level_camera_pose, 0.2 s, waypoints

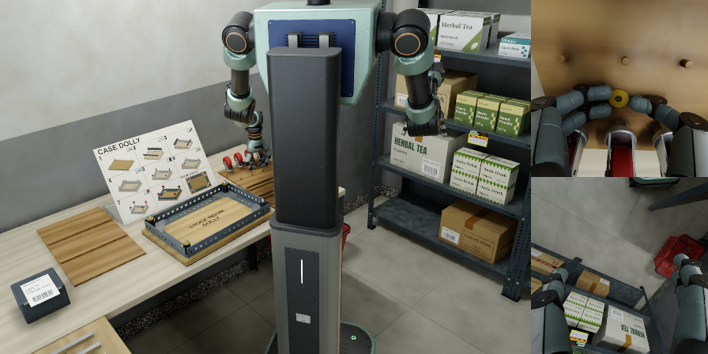R 572 673 1610, 0 100 0, -94 0 34, 126, tips 0 -75 146, 12 74 147, -12 74 147. L -87 888 1809, 0 100 0, -80 0 -59, 18, tips 0 19 129, 12 -16 130, -12 -16 130. Base. Camera 895, -3 46 89, 100 6 0
R643668653500600500406500534126t500500500i500500500m500500500 L478722702500600500420500441018t500500500i500500500m500500500 B500500500

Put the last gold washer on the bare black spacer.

L478722702500600500420500441012t500497501i500504501m500504501
